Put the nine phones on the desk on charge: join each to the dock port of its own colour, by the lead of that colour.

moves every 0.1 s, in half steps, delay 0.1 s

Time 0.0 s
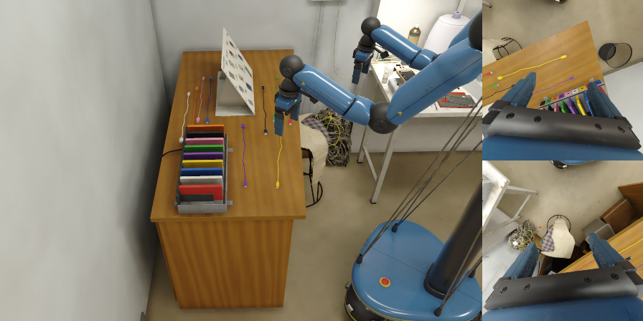C542 R624730638500600500443500418094e684687587 L535713530500600500443500418094e604679498

hold
R490486507504500505500
R476466518511500514500
R466452525514500522500
R464446529515500524500
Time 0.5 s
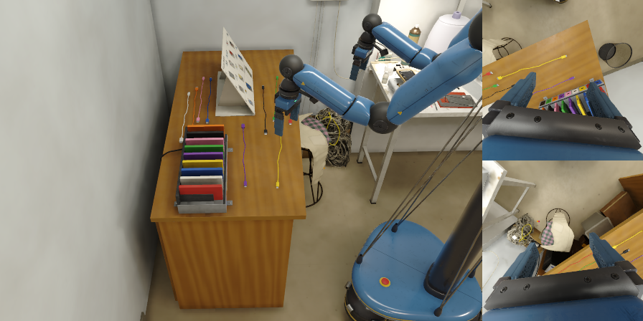C542 R620724642490599506443500418094e684687588 L535713530500600500443500418094e604679498

R464442529517502522500
R464442529517502522500
R474458519512500516500
R489482508
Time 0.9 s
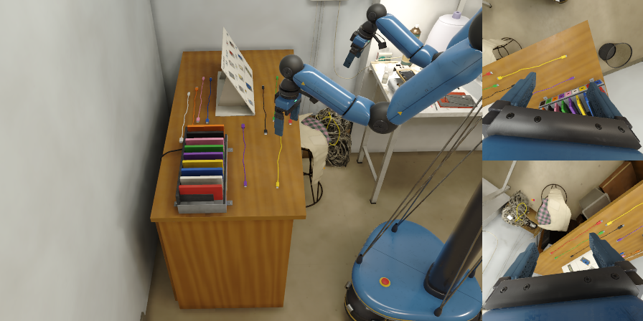C542 R613712647476595517443500418094e683686589 L535713530500600500443500418094e604679498

hold
hold
hold
B501500502
B504499507
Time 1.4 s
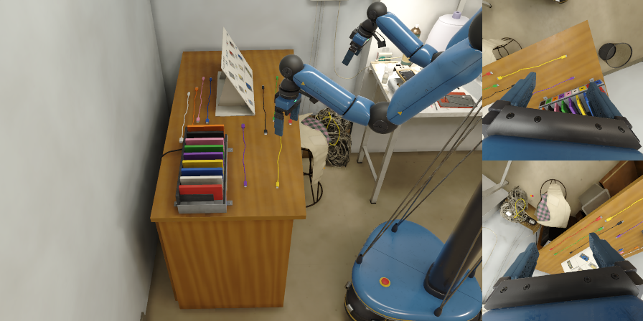C542 R612712648475595518443500418094e682686589 L535713530500600500443500418094e604679498

B507497515
B511496523
B515495530
B518494536
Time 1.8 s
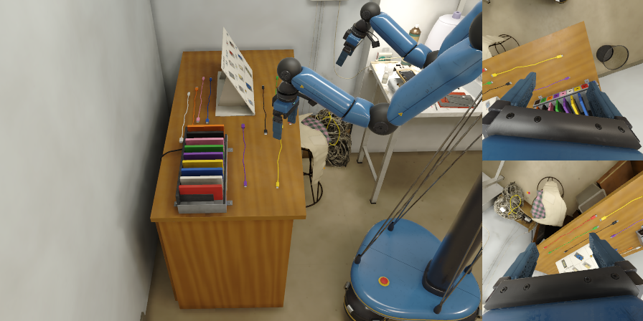C542 R600712646474595516448500414094e675686592 L532713523500600500449500414094e602679496

B521493542
B524493548
B526492554
B528492559
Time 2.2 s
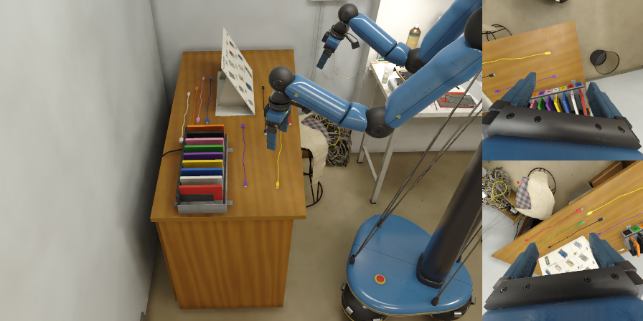C542 R575712639472595512461500408094e656686596 L525713508500600500462500408094e598679491

B531491563
B533490566
B534490568
B535490571
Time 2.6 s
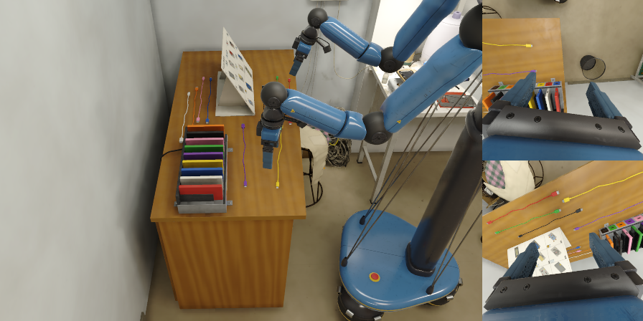C542 R542712624470595506481500402094e630686598 L519713485500600500481500402094e595679484

R500500500500500502500 B535490572
B535490572
R502498498 B535490571
B534490570
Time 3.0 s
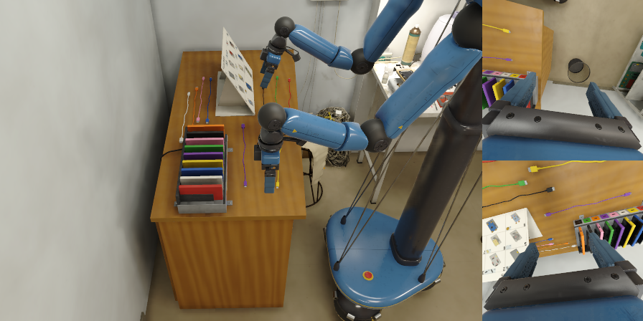C542 R510712600469595499503500400094e602686594 L518713460500600500503500400094e592679475

B533490568
B532491565
L502498500 B530491561
B528492557
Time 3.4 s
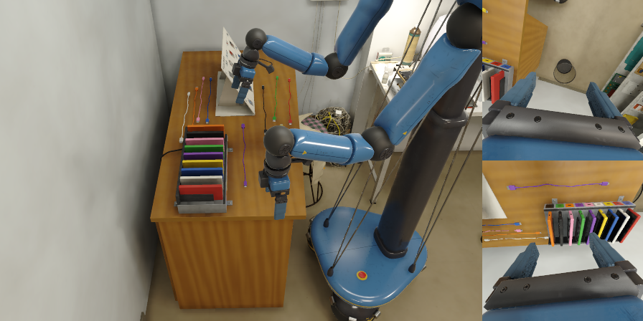C542 R486712572470595493523500403094e578686585 L522713437500600500523500403094e592679466

B525492552
B522493546
B519494540
B517495534
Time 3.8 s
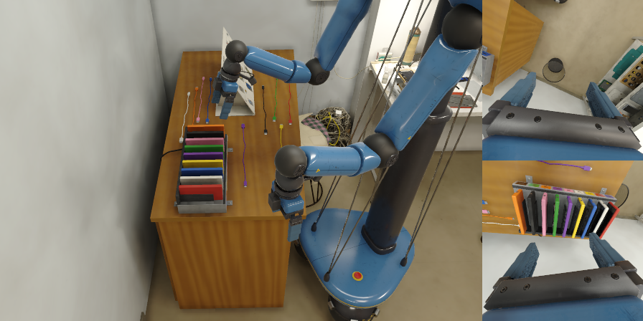C542 R473712550471595489536500407094e561686576 L528713420500600500537500407094e593679460

B513495527
B509496519
B506498512
hold
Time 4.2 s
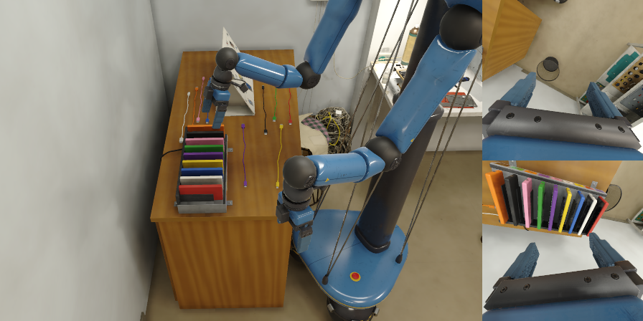C542 R467712539472595487542500409094e555686571 L531713414500600500543500410094e593679457

hold
hold
hold
hold
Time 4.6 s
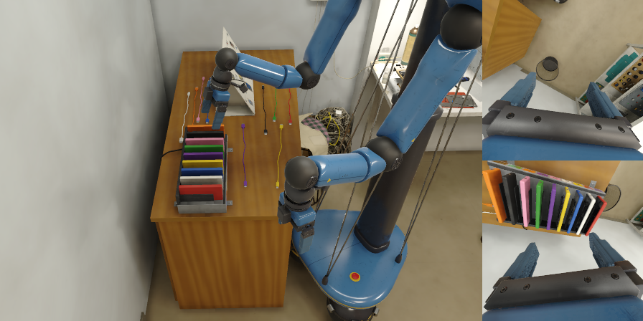C542 R468712539471595487542500409094e555686571 L532713414500600500543500410094e593679457

hold
hold
R500506500e500508500 L500506500e500508500
R502518501e500520500 L502518501e500520500
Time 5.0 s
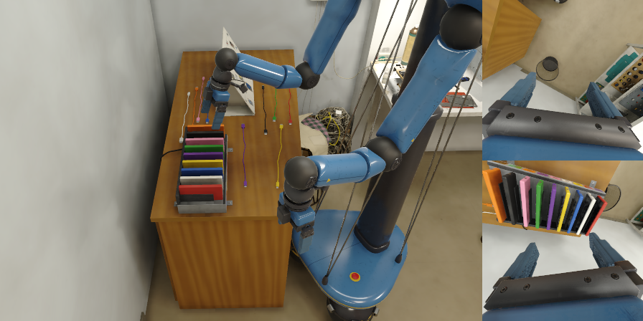C542 R468713539472595487542500409094e555687571 L531713414500600500543500410094e593680457

R502532501e500534500 L502532501e500534500
R500544500e502542501 L500544500e500542500
R500554500e504544502 L500554500e502544501
R500550500e504542502 L500552500e502542501
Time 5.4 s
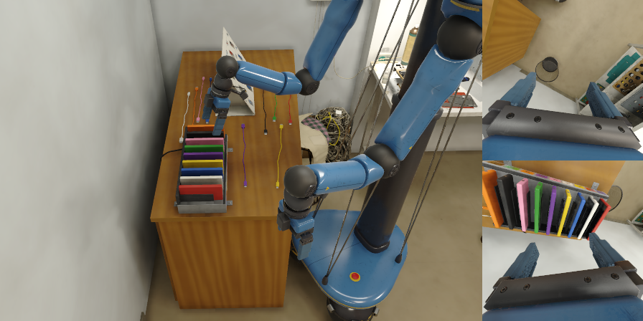C542 R468722539472595487542500409094e555696571 L531723414500600500543500410094e594689458

R500542500e500540500 L500542500e500540500
R500538500e500540500 L500536500e500540500
R500538500e500540500 L500536500e500540500
R500538500e500540500 L502538501e500540500
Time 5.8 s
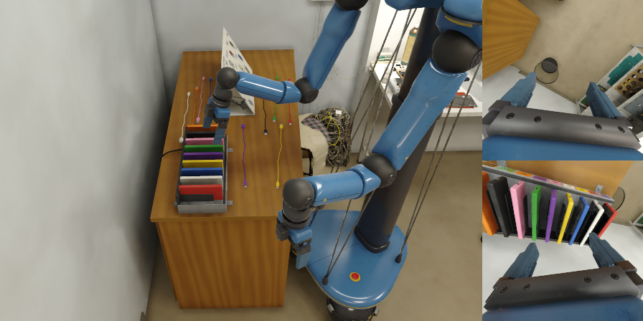C542 R468732539472595487542500409094e555704571 L531732414500600500543500410094e594698458

R500536500e500540500 L500538500e500540500
R500538500e500540500 L500540500e500540500
R500540500e500540500 L500540500e500540500
R502540501e500540500 L500538500e500540500
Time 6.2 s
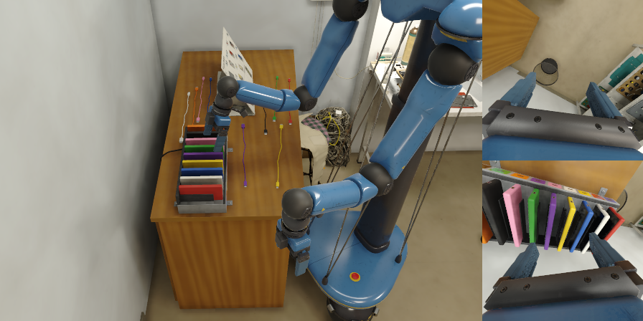C542 R468741539472595487542500409094e555713571 L531741414500600500543500410094e594706458

R502532501e498540499 L500532500e498540499
R500520500e496532498 L502520501e496532498
hold
L500500500
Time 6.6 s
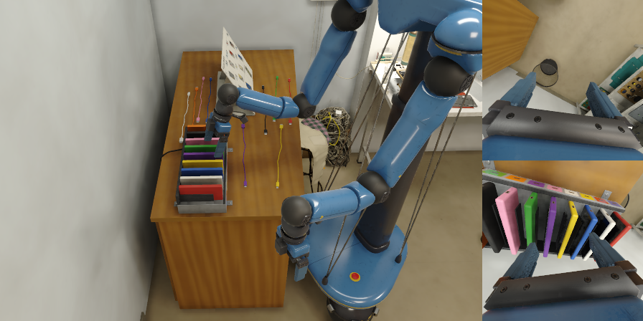C542 R468745539472595487542500409094e555720571 L531746414500600500543500410094e593713457

hold
hold
hold
R495500533510492496460
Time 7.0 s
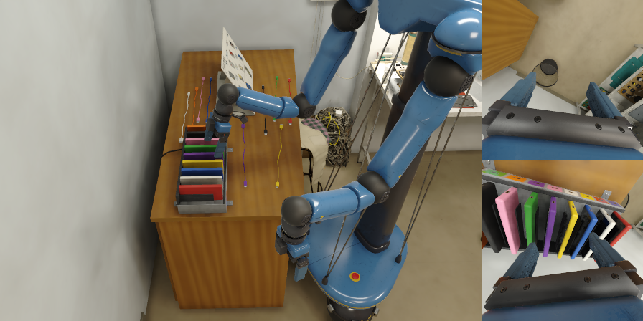C542 R468745539471595487542500409094e555720571 L531746414500600500543500410094e593713457

R489500567519484491460
R487500581524480489460
R485500585526478489460
R483498586526478489460
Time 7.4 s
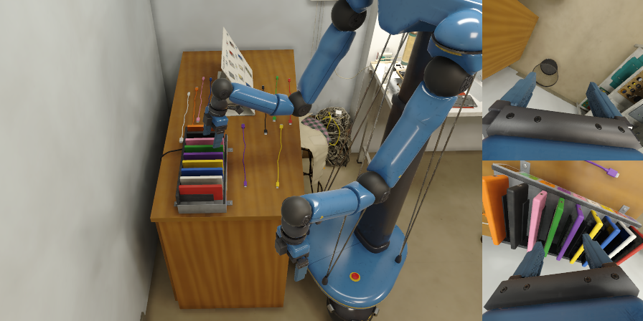C542 R465745556479598500556512418057e549718573 L531746414500600500543500410094e593713457

R485498587526478489468
R485498585525478491500
R485500585525478491500
R483500586526478489500
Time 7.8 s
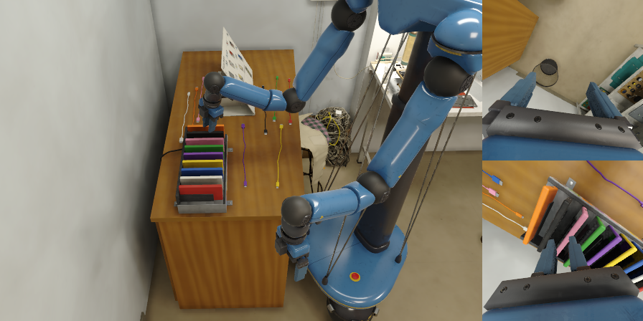C542 R461745575486598516570521432025e544716576 L531746414500600500543500410094e593713457

R485502587524476489500
R485504585523476488500
R485506585521476487500
R485510585520476484500
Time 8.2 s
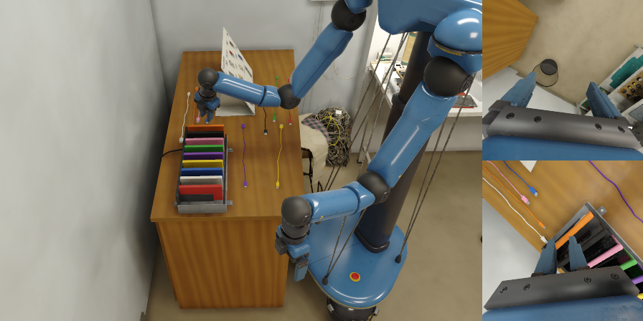C542 R458746594491595530583524450025e540713580 L531746414500600500543500410094e593713457

R487514586518476484500
R488520584518474484500
R488528584518474484500
R490536585517476481500
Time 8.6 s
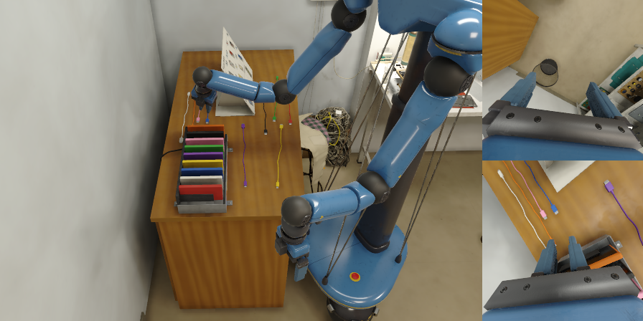C542 R455751613496591541594518470025e536711584 L531746414500600500543500410094e593713457

R492544584515476480500
R492550579514474482500
R495556574513472484500
R493550567513472486500
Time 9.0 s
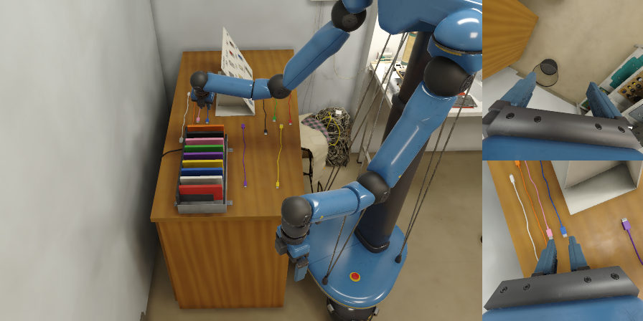C542 R453762631501586551599505490025e532708589 L531746414500600500543500410094e593713457

R495542557509476489500
R497524532505486493500
R499508508
hold
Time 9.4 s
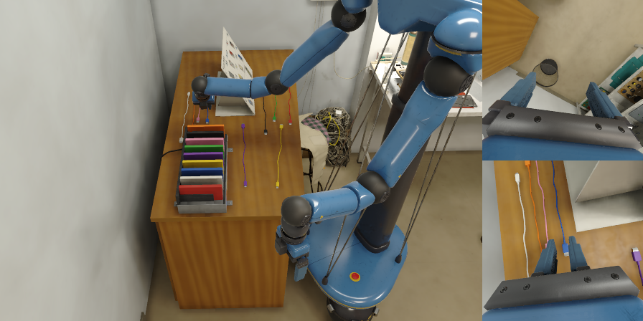C542 R453768639500584554600499502025e530706592 L531746414500600500543500410094e593713457

hold
hold
hold
R500526500
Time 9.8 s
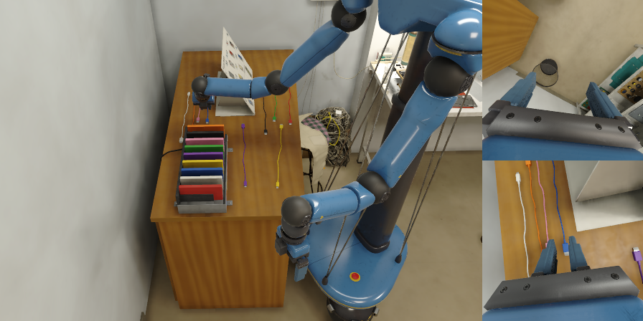C542 R453768638500584554600499502025e531706592 L531746414500600500543500410094e593713457

R500552500499500502500
R502556501
R502548501
R500540500
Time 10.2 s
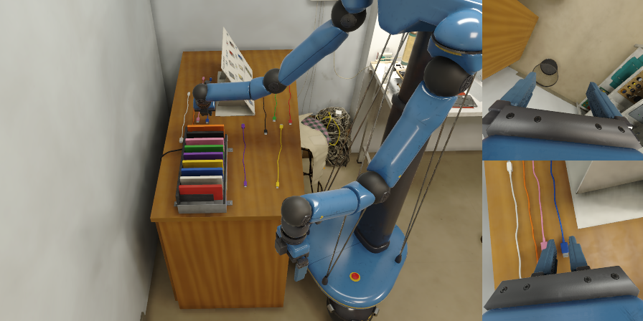C542 R453779638499584554600500501025e528704593 L531746414500600500543500410094e593713457

R501532498
R499522497
R501516498500498500500
R500508500
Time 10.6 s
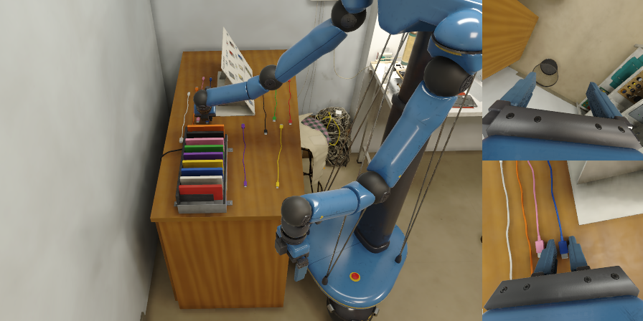C542 R453785638499584554600500502025e525701593 L531746414500600500543500410094e593713457

hold
hold
R500498500499500502475
hold
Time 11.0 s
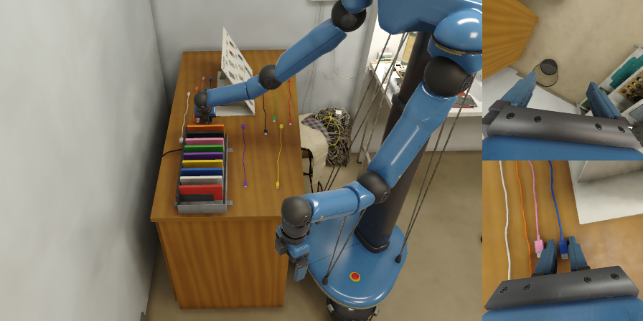C542 R453785638498584554600501502025e525701593 L531746414500600500543500410094e593713457

R502500501
hold
hold
hold
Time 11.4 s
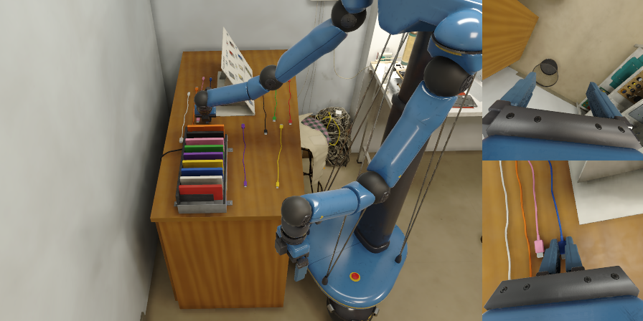C542 R453785638498584554600501502014e525702593 L531746414500600500543500410094e593713457

R500498500
R499490502
R499480506
R501470509
R502464510
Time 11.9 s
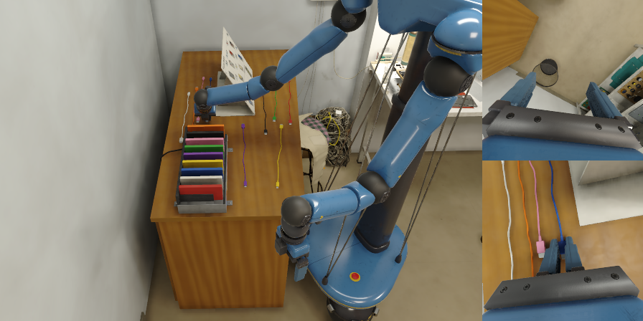C542 R453782639498584554600501502014e527704593 L531746414500600500543500410094e593713457

R501476507
hold
hold
R499498502
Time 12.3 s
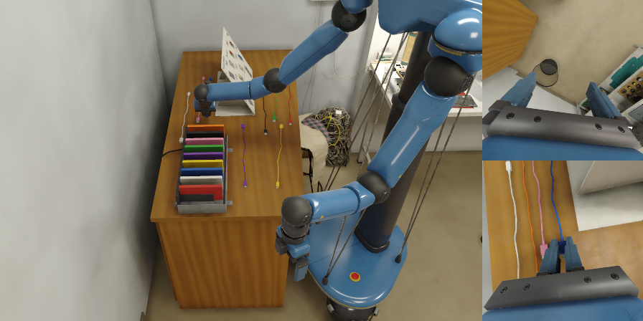C542 R453778640498584554600501502014e529705593 L531746414500600500543500410094e593713457

hold
R503498499501498498500
R506496492502486496500
R512492483502470496500
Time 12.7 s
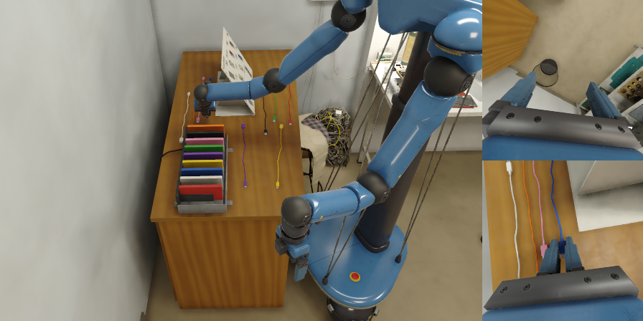C542 R453778640498584554600500504014e530706593 L531746414500600500543500410094e593713457

R515490480501464498500
R518490479501464498500
R518490477501464498500
R519492476500464500500
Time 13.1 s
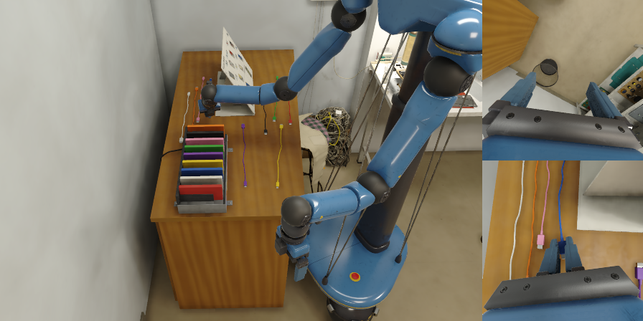C542 R456776636485584553595498531014e544715590 L531746414500600500543500410094e593713457

R522494475500462500500
R524498473500462500500
R527504472499464502500
R529510473499464502500
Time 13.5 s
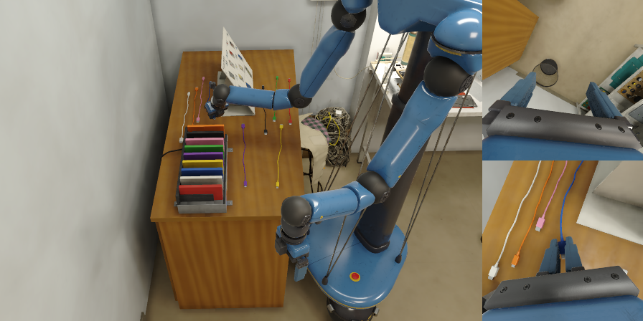C542 R461775630471584546583498556014e559721587 L531746414500600500543500410094e593713457

R531518474498464504500
R528524475498468504500
R517530486498480504500
R504532495
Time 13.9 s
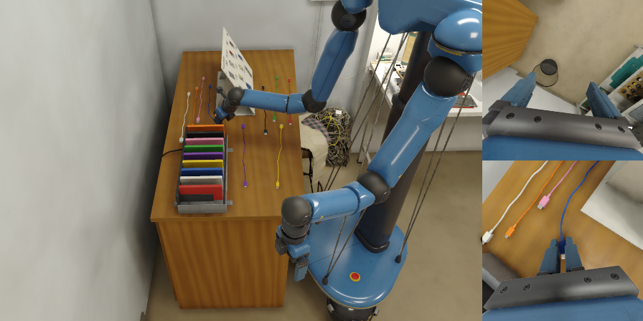C542 R467779624459583537566500575014e570724585 L531746414500600500543500410094e593713457

R500528500
R500520500
R500510500
hold
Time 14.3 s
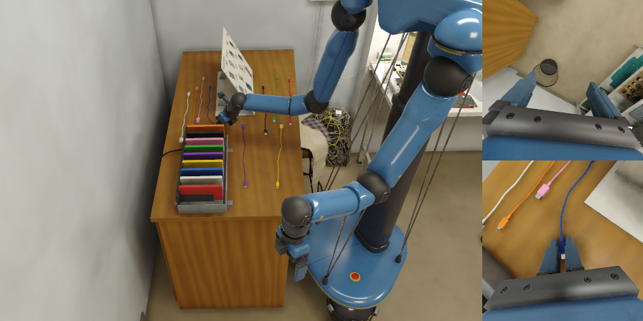C542 R468785624458583536565501576014e570724585 L531746414500600500543500410094e593713457

hold
hold
hold
R500500500500500500510
hold
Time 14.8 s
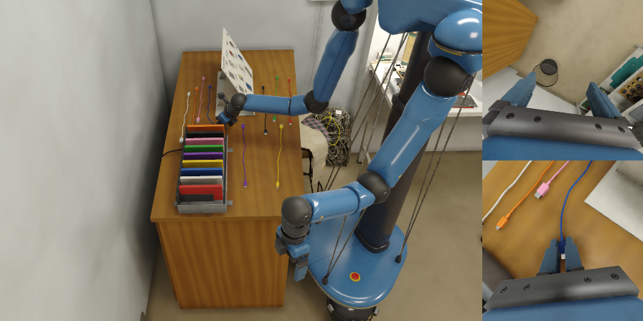C542 R468785624458583536565501576014e570724585 L531746414500600500543500410094e593713457

hold
hold
hold
hold
R500480500
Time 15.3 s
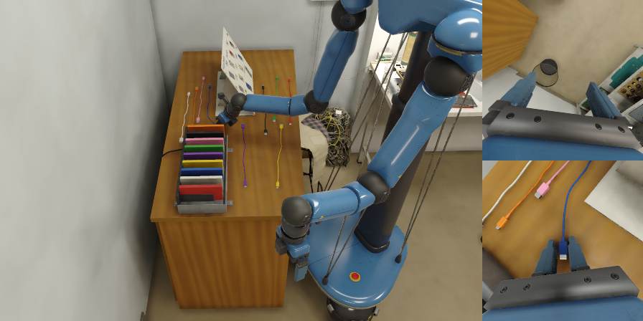C542 R468785624458583536565501576024e570724585 L531746414500600500543500410094e593713457

R500444500
R502428501497506501500
R506434502494516504500
R507454503491524507500
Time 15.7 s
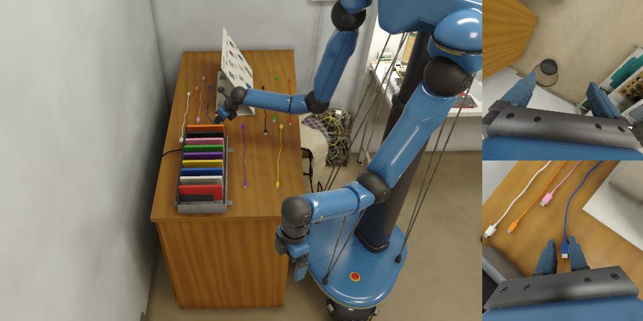C542 R468774624458583536568502573024e571724585 L531746414500600500543500410094e593713457

R507480503490530509500
R509496504489532511500
R509500504487532510500
R510500502487534510500
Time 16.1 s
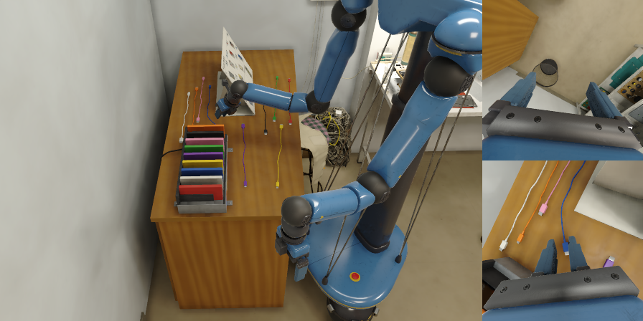C542 R470769625460584538582513556024e571724585 L531746414500600500543500410094e593713457

R510500502489534511500
R510500502489532511500
R509498504489532511500
R509498504489534511500
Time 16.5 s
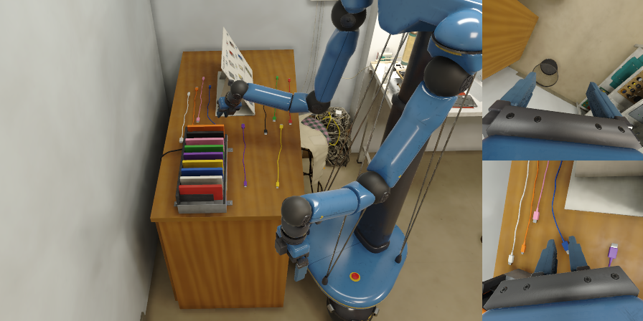C542 R472769625464584540592524532024e571724585 L531746414500600500543500410094e593713457

R510500502489534511500
R510500502489532511500
R510500502489532511500
R510498502489534511500
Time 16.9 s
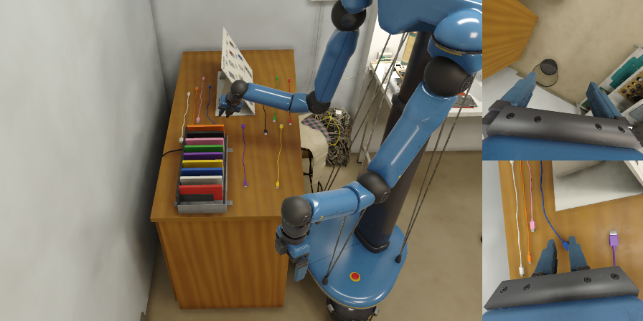C542 R474769626467585542594534505024e571724585 L531746414500600500543500410094e593713457

R510498502489534511500
R510500502491532511500
R510500502491532511500
R510498502489534511500
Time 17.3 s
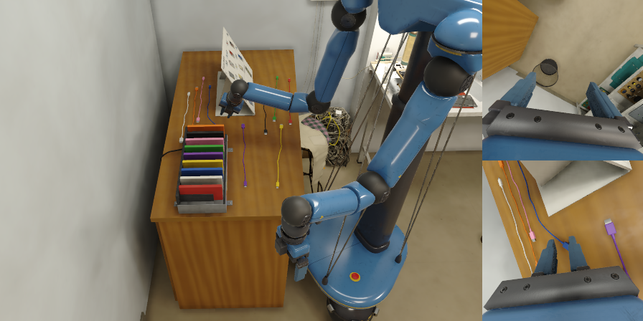C542 R476769626471585543589541479024e572725585 L531746414500600500543500410094e593713457

R510498502489534511500
R510500502491534511500
R510500502491532511500
R510498502491532511500
